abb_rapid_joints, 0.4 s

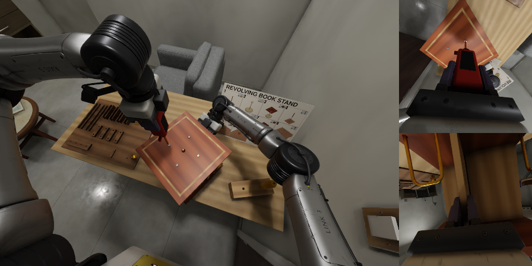R joints 70 0 -91 51 -51 89 -106, 481 100 189, -72 39 -57, -47 -88 0, 12. L joints 106 50 -82 128 -69 99 1, 373 189 463, 0 0 -100, 98 18 0, 42. Torso joints 437. Base. Head 17 63. Camera 220 19 766, 43 13 -89, 30 -95 0
T_ROB_R: MoveAbsJ [70.4,-0.3,-91.2,50.9,-50.7,89.5,-105.7], vmax, fine, tool0;
T_ROB_R: g_MoveTo 11.9;
T_ROB_L: MoveAbsJ [105.9,49.6,-81.7,128.2,-69.2,99.4,1.4], vmax, fine, tool0;
T_ROB_L: g_MoveTo 41.9;
Set_torso [437.0];
Set_base [0.0,0.0,0.0];
Set_head [17.3,63.1];

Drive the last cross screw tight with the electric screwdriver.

T_ROB_R: MoveAbsJ [70.4,-0.3,-91.2,50.9,-50.7,89.4,-105.7], vmax, fine, tool0;
T_ROB_R: g_MoveTo 9.2;
T_ROB_L: MoveAbsJ [105.1,49.5,-82.0,128.5,-70.2,98.9,1.5], vmax, fine, tool0;
T_ROB_L: g_MoveTo 32.4;
